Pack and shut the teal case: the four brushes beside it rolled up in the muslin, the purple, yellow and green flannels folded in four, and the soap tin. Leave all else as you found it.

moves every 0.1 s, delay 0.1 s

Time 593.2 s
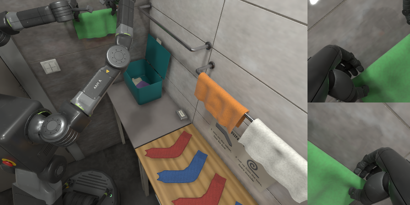C547 R442586503472585545455447572027t515526625i521568625m504568626r487568621l472570609e462598399 L402586483487579560517561423028t515475625i521433626m504433625r487432621l473430609e335579422

hold
hold
hold
R498500498t500503500i500498500m500497500r500498500l500497500 Lt500495499i500503499m500502500r500502500l500502500
R499500498t500504499i500499500m500498499r500494500l500494500 L498500498t500494499m501500500r500507500l500507500
R499500498t501509498i500497499m500497499 Lt500490498i500505499m500501500
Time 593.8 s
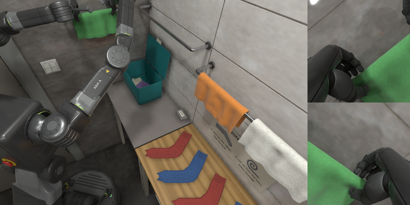C547 R441587502472585545455447572025t515527625i521567625m504566626r487567621l472569609e463599399 L402587483487579560517561423026t515475625i521434625m504434625r487433621l473431609e335579422

R499500497t500504500i500496500m500496500r500497500 L498500498t500494499i500503500m500504500r500503500l500503500
Lt500496499i501500500m500501500r500501500l500501500
Ri500496500 Lt500491498i500503499m500501500r500501500l500501500
Rt500505499i500497499m500497499r500495500l500496500 Lt500490498i500504499m500501500r500502500l500502500
Rt501510497i500495498m500496498l500495500
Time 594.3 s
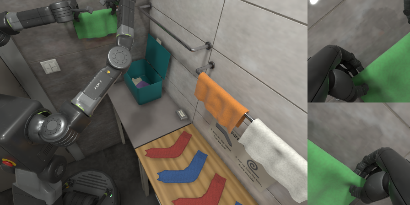C547 R442587502472584545455446572020t515530625i521565626m504564626r487563622l472564609e463599398 L402587482487579560517561423022t516472624i521435625m504435625r487439622l473437609e335579422

Rt501511497m500495498r500495500
Ri500495499 Lt500490498i500505499r500501500
Rr501496499 Ll500501500
Lm500501499
Li499506499m500502499r500501500
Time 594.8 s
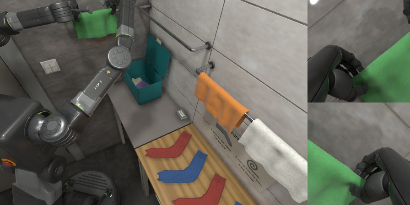C547 R442587502472584545455446571018t515531624i521565625m504564626r487562623l472559609e463599398 L402587482487579560517561423021t516471625i521435625m504436625r487440622l473438609e335579422

hold
Lt500489497
Lr500501500l500501500
hold
hold
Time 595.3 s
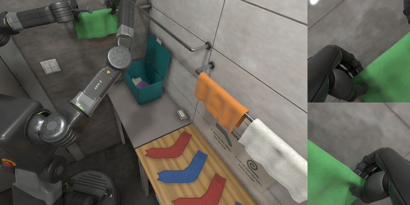C547 R442587502472584545455446571018t515531624i521565625m504564626r488562623l472559609e463599398 L402587482487579560517561423020t516471625i520435626m504437625r487441622l473439609e335579422

hold
hold
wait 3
R499499499
Rt501511497i499493498 L499498499t500487497i500507498m500502500
R499498498 L499497498t500486496
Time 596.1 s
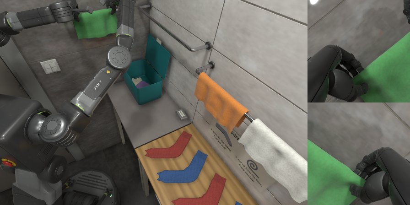C547 R442587502472585545455447572018t516531624i521565625m504564626r488561623l472559609e463599399 L402587482487579560517561423020t516471625i520436626m504437625r487441622l473440609e335579422

Rr500496498
R499497498t501512496 L499497498i500507498m500502499r500502500
R499497497t500512497 L499496497
R499497497
L499497498
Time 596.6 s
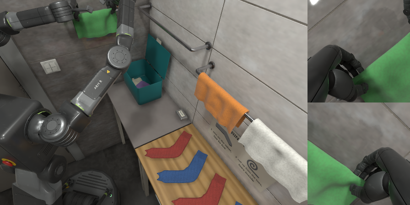C547 R442586502472585545455447572016t516533624i520564625m504564626r487561622l472559609e463598398 L403586481487579560517562423017t516469624i521437625m504438625r487441622l473440609e336579421

R499498498 L498498499t500488497
R498498499m501495499r500498499
R498499500 L498500501
R498500500i500496499 L498500501
R498500500t501506498i500496499m500496498l500499500e501496500 L498500500m500501500l499501500
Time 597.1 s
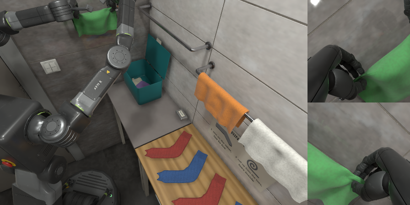C547 R442585501472584545455446571007t515539623i520560624m504562626r487559621l472559609e463598398 L403585481487579560517562423009t516462623i521439625m504439624r487442622l473440609e336578421

R498499500 L498500500i500504499
L498499500m500501500
R498499499 L498499499i500504499
R499498499 L498499499i500504499m500501500
R499498498 L498498499t500495499i500504499
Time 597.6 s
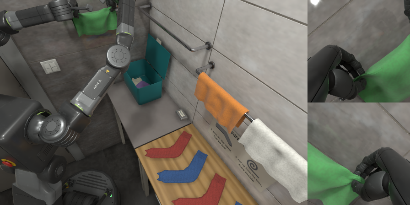C547 R443584501472585545455447572006t516539622i520560624m504560624r487559621l472558609e463597398 L403585481487579560517561423007t516461622i521440624m504439624r487442622l472441609e336578421

R498498498 L499498499r500501500l500501500
R498497498 L499498498t500494498i500504499m500502499
R498497498 L499498498r500501500
R498497498m500498500 L498497498m500502500
R499497498 L498497498
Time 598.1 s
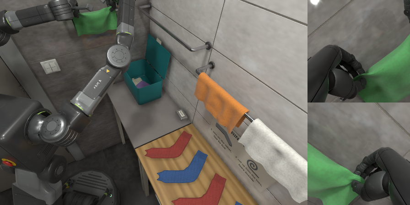C547 R443584500472585545455447572005t516539622i520560624m504560624r487559621l472558609e464597397 L403584480487579560517561423005t517460622i521441624m504441624r487443622l472442609e336578420

R499497497
R499497497m500498499 L499498498i500504499r500501500l500501500
R499497498 L499497497
R498497498
R498497498 L499498498
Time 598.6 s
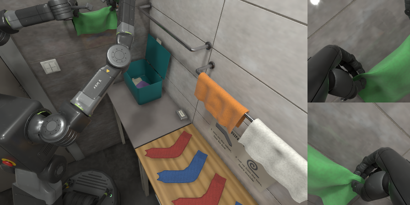C547 R443583500472585545455447572005t516539622i520560624m504559624r487559621l472558609e464596397 L404583480487579560517561423004t517460622i521441625m504441625r487444622l472442609e337577420

R499497497 L499498498
R499497497 L499497498
R499497497 L499497497
R498497498
R498497498 L499498498
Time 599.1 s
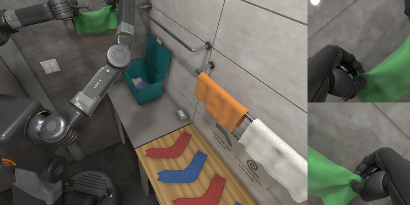C547 R443582499472585545455447572005t516539623i520560624m504559624r487559621l472558609e464596397 L404583479487579560517561423004t517460622i521441625m504441625r487444622l472443609e337577420

R498497498 L499497498
hold
hold
L498499499
hold
hold
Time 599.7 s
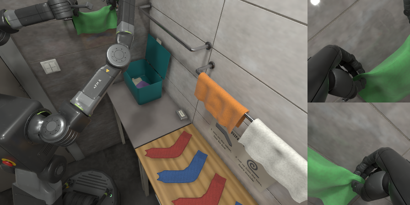C547 R443582499472585545455447572005t516539622i520560624m504559624r487559621l472558609e464595397 L404582479487579560517561423004t516460622i521441625m504441625r487444622l472443609e337577419

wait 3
R499498498 L499499498
hold
hold
R498499498 L498499499
hold
hold
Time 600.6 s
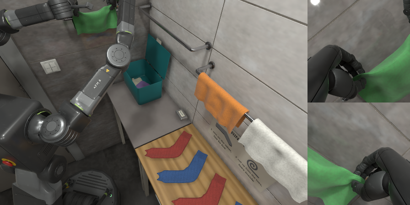C547 R443582499472585545455447572005t516539622i520560624m504559624r487559621l472558609e464595397 L404582479487579560517561423004t516460622i521441625m504441625r487444622l472443609e337577419

hold
R499496497 L499496497
R501492495t501510496i500494498m500497499 L499492494t500489496i499507498m500502499
R503487492t501513495i500492498m500496499r500499500 L501487491t501487495i499508497m500503498
R504485490499500499500 L501484489t501486495
R504485488 L502484486i500509497
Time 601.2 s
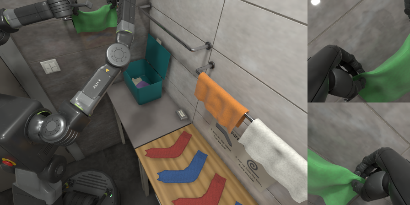C547 R445579498472585545455447572003t516541622i521560624m504558625r487558621l472558609e463593396 L405579477487579560517561423003t516459622i521441625m504442624r487444622l472443609e339575417

R503485485t501513495i500492497m500496498r501499500l501499500 L502484484
R504487482i500491497 L503487481m500503499r500501500l500501500e506490488
R504489478 L503488478e505487485
R504490475r500499500l500499500 L503490475500500501500e504486484
R503491473500499500500 L503491474i499510497e504488486
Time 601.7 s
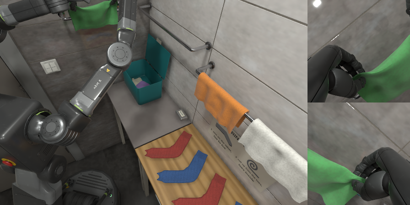C547 R447573489472585544455448572003t516541622i521560625m504558624r488557621l473557609e469592390 L407573468487579560517562423002t516458622i521441625m504442624r487445622l472443609e341570411

R502492473 L502493473e503491489
R500496473r500499500 L501496474t501487495m501503499e501490488
R499500473 L499500473r500501500l500501500e499488486
R498503474 L497502474e497487485
R498503478r500499500 L497503478i499511496m500504499e497490488
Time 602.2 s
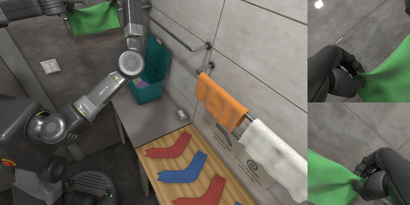C547 R449571476472585544454448572003t516541622i521560625m504558624r488556621l473557609e480596381 L408571455487579560516562423002t516458622i521441625m504442624r487446622l472444609e340564405

R497502483m500496499 L497502484e499493491
R497501491 L497501491e500496495
Rr500499500 Le501499497
Rt501513495m501495498 Lt501486495
hold
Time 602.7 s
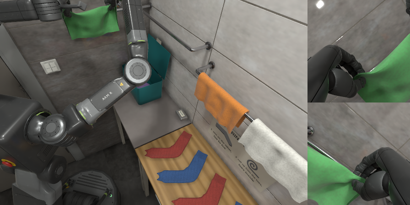C547 R448572471472585544454448572003t516541622i521560625m504558625r488555621l473557609e483597378 L408572450487579560517562423001t516458623i521441625m504443624r487446622l472444609e339562402

Rr500499500l500499500 Lt501486494
Lt501486494r500501500l500501500
R499498498 Lm500504498
R499497499r500499500 L499499498
L499499498
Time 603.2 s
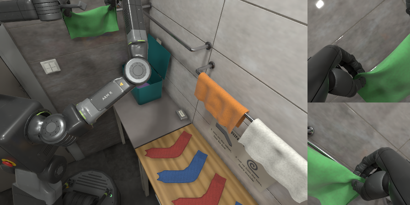C547 R449572470472585544454448572002t516541622i521560625m504558625r488554621l472556609e483597378 L408572450486579560516561423001t516458623i521441625m504443624r487447622l472445609e340562402

R498498499
Rr500499500
hold
hold
hold
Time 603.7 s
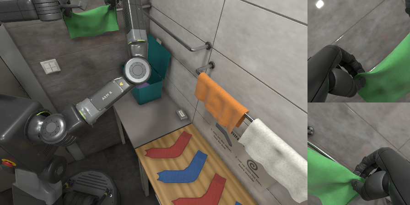C547 R449572471472585544454448572002t516541622i521560625m504558625r488552621l472556609e483597378 L408572450487579560516561423001t516458623i521441625m504443624r487447622l472445609e340562402

hold
B495496500
B484487500
Ri499490497 B471478500
B463471500
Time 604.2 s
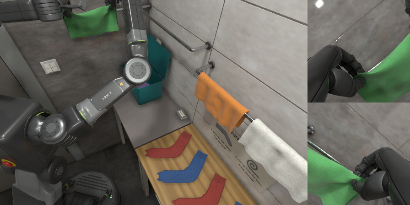C547 R450573468472586543454449572002t516541622i521560625m504558625r488552621l472556609e487597370 L409573447487579559517561422001t516458623i521441625m504443624r487447622l472445609e343561394

L504496489501500500500 B460469500
Rt501514495 L502498496 B462471500
B471478500
Rr500499500 B485488500
Rm500495498 B496497498
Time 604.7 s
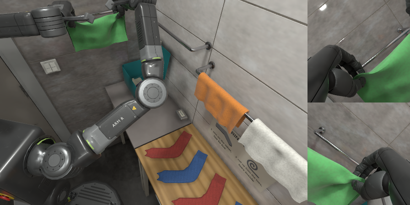C547 R463571440471585545455447571002t516542623i521560625m504558625r488552621l472556609e495597352 L422571419486578561516562424001t516458623i521441625m504443624r487447622l472445609e352562375

Rt501514494i499489496l500499500 B501501491
Rm500494498 B501501480
B500500469
B500500460
B500499451
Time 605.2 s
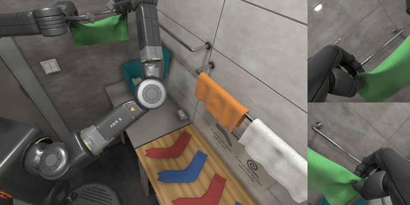C547 R469572439475585546459448575002t516542623i521560625m504557625r488551621l472555609e498597341 L428573421491579560511561422001t516458623i521441625m504443624r487447622l472445609e358562377

B499499443
B500500436
B500501431
B500501426
B500500424
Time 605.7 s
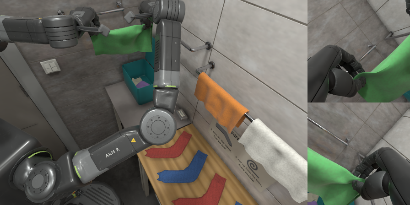C547 R496572413487585550478448583002t515542623i521559625m504557625r488551621l472555609e500597311 L451572405506579561492561421001t517458623i521441625m504443624r487447622l472445609e373562380

B500500421
B500500421
B500500423
B500500425
B500500430
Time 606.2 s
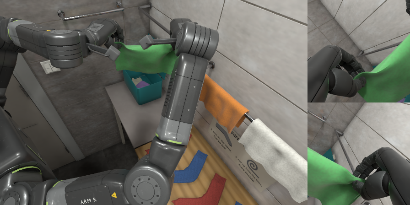C547 R519572372502585552504448585002t514542623i521559625m504558625r488551621l472555609e493597275 L474572378523579557470561427001t517458623i521441625m504443624r487447622l472445609e392562379

B500500434
B500500441
B500500449
B500500457
B500500467
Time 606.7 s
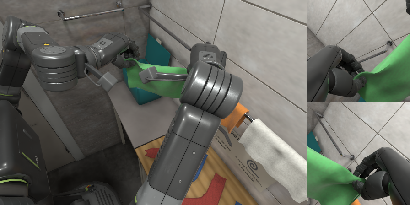C547 R528572339514585551523448582002t514542622i521559625m504558625r488551621l472555609e481597251 L485572355536579550454561436001t517458623i521441625m504443624r487447622l472445609e405562374

B500500477
B500500487
B503500496
B513500500
B526500501
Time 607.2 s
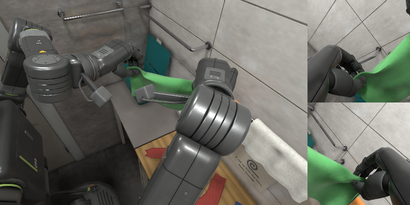C547 R529572330517585550527447581002t514542622i521559625m504558625r488551621l472555609e480597247 L487572349539579548450562439001t518458623i521441625m504444624r487447622l472445609e409562374

B534500501
B532500501
B522500500
hold
hold
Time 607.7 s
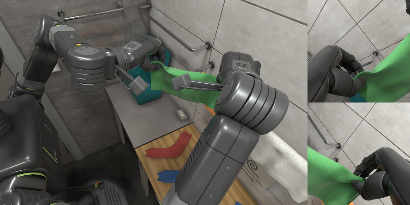C547 R546574339516586549528449581002t514542622i521559625m504558625r488551621l472555609e492597253 L505574357538580547450560438001t518458623i521441625m504444624r487447622l472445609e421562379

hold
hold
hold
hold
hold
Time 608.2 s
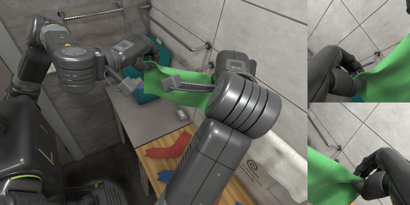C547 R541572336517585550527447581002t514542622i521559625m504558625r488551621l472555609e492597253 L499572355539579548450562439001t518458623i521441625m504444624r487447622l472445609e421562379

hold
hold
hold
hold
hold
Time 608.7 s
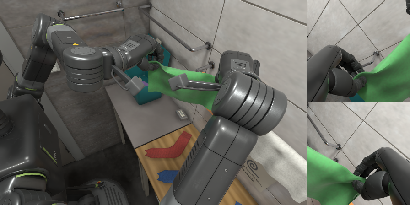C547 R542572337517585550527448581002t514542622i521559625m504558625r488551621l472555609e492597252 L500572355539579548450562439001t518458623i521441625m504444624r487447622l472445609e421562379

hold
R500500502
hold
hold
hold
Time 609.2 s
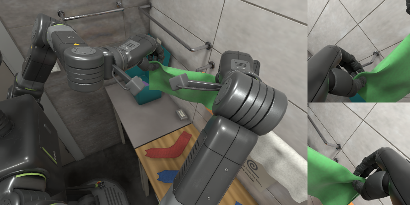C547 R543572337517585549528448581002t514542622i521559625m504558625r488551621l472555609e492597253 L501572355538579548450561439001t518458623i521441625m504444624r487447622l472445609e421562379

hold
hold
hold
hold
hold
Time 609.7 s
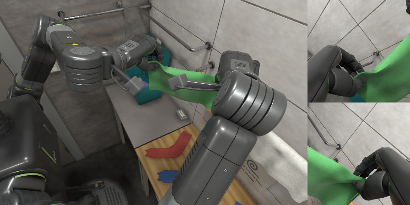C547 R542572337517585550528448581002t514542622i521559625m504558625r488551621l472555609e492597253 L501572355539579548450561439001t518458623i521441625m504444624r487447622l472445609e421562379

hold
hold
hold
hold
hold
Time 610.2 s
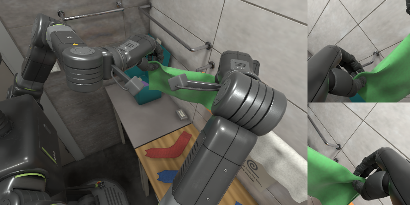C547 R542572337517585550528448581002t514542622i521559625m504558625r488551621l472555609e492597253 L501572355539579548450561439001t518458623i521441625m504444624r487447622l472445609e421562379

R498501501e502506503 L498502501e505507501
R498507501e505517507 L498507501e512518504
R499515501e507527510 L499514501e516529505
R500520501e508532510 L500521501e517536505
R499526501e508536509 L500526501e516537505
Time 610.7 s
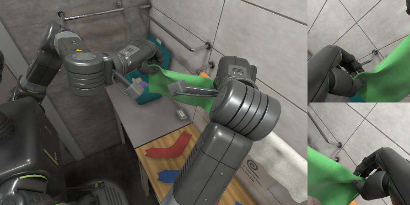C547 R543578337517585550528448581002t514542622i521559625m504558625r488551621l472555609e494606256 L501578355539579548450561439001t518458623i521441625m504444624r487447622l472445609e426572382

R498527501e507536507 L499527501e510531504
R498524501e506532506 L498524501e505525501
R498523501e506530507 L497523501e502522500
R498522501e506529507 L498522501e501521500
R499523501499500501500e506529507 L499523502500500501500e501521500
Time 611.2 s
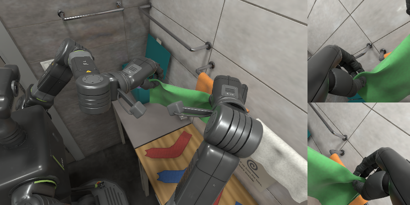C547 R543591337517585550528448581002t514542622i521559625m504558625r488551621l472555609e498624259 L501591355539579548450561439001t517458623i521441625m504444624r487447622l472445609e429585383

R499522501e506528507 L499522501e501520499
R499521501e506528506 L499521501e501520500
R499520501e506528505 L498520501e501519500
R498520501e507528505 L498521501e501519500
R498520501e507529505 L498521500e501519500
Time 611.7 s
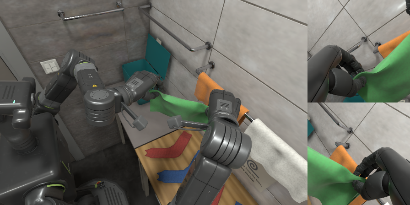C547 R543603337516586549528448581002t514542622i521559625m504558625r488551621l472555609e501638262 L502603356538579548450561439001t518458623i521441625m504444624r487447622l472445609e429595384

R498519501e507528506 L498520500e501518499
R498519500e507528506 L497519500e500517499
R497516500e508526508 L496517500e499517499
R496510499500500499500e507521509 L496511500500500499500e499515498
Re505512508 L496504500e498507497
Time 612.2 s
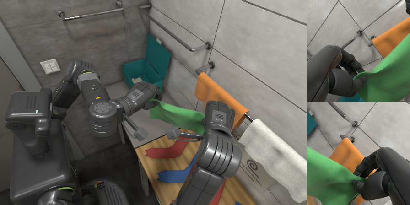C547 R543612337516586549528448581002t514542622i521559625m504558625r488551621l472555609e505650266 L501612356538579548450561439001t518458623i521441625m504444624r487447622l472445609e429604384

R496498500 L496499500e499501498
hold
R498500500500500500500 L498500500
hold
hold
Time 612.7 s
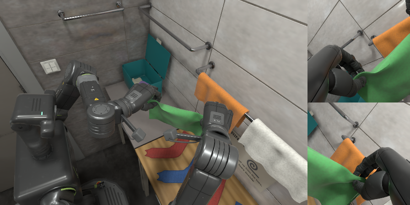C547 R542612337517585549528448581002t514542622i521559625m504558625r488551621l472555609e505651267 L500612355539579548450561439001t517458623i521441625m504444624r487447622l472445609e429604384

hold
hold
hold
hold
R495504506500501500500 L496504509500501500500e495498509
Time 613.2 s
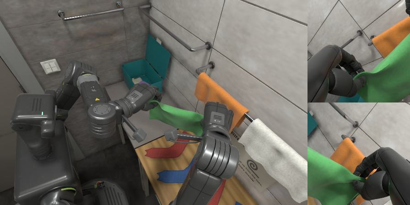C547 R542612337517585549528448581002t514542622i521559625m504558625r488551621l472555609e505651267 L501612355539579548450561439001t517458623i521441625m504444624r487447622l472445609e429604384

R492511512500503500500 L495511518500503500500e489494520
R488519520500505500500 L492518530500505500500e481491533
R485523525501507499500 L490523538499506500500e481496543
R483526527500507499500 L489526541499507500500e485504548
R483526527500507500500 L490527541500507500500e487510550
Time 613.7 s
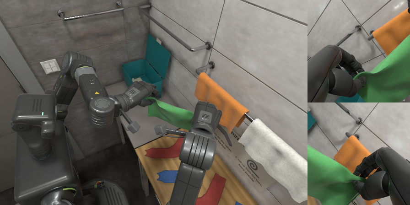C547 R537622346522585548534447578002t514542622i521559625m504558625r488551621l472555609e506660267 L498622370543579544445561443001t518458623i521441625m504444624r487447622l472445609e421602401

R484526527500507500500 L491526540500507500500e486513549
R484526527501507500500 L491527540500507500500e485516547
R485527528501507500500 L492527540500507500500e483519546
R486527529500507500500 L493527540500506500500e482521543
R487528530500507500500 L495528540500506501500e481524541
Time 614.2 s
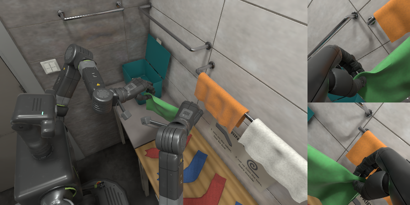C547 R530636360527585546544447572002t514542622i521559625m504558625r488551621l472555609e507667270 L495636390548578539439562451001t518458623i521441625m504444624r487447622l472445609e413610425

R487527530500506500500 L496528540500506501500e479526540
R488529531500506500500 L497529541500507500500e478532541
R488528530500506500500 L497528540500506500500e478535538
R488528530500506500500 L496528540500506500500e474535535
R488528529500507500500 L497528539500506500500e471534531
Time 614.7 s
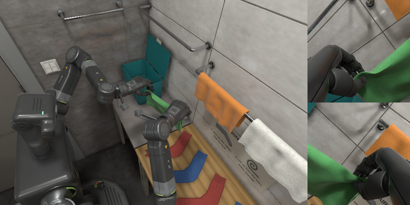C547 R525651376532585542552447567002t514542622i521558625m504558625r488551621l472555609e507674279 L494651410552579533433562458001t518458623i521441625m504444624r487447622l472445609e402626445

R489527529500506500500 L498527537500506500500e470531526
R490528528500506499500 L499528536500506500500e472531521
R492527526500506499500 L501527534500505500500e474529518
R493527526500505499500 L501527533500505500500e476527514
R494527525501505500500 L502527531500505500500e478524511
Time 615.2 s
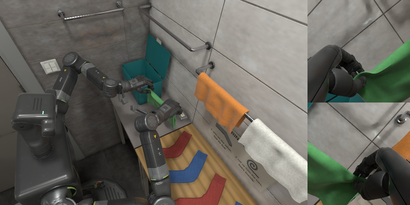C547 R521665390537584539558446562002t514542622i521558625m504558625r488551621l472555609e505680291 L494665428555579528429561464001t518458623i521441625m504444624r487447622l472445609e388641455

R494527525501505500500 L502526531500505499500
R495527525501505499500 L503527531500505499500
R495527524500505499500 L503527531500505500500
R497526521500505500500 L504526527500504500500
R499526517501504500500 L505525522500504500500
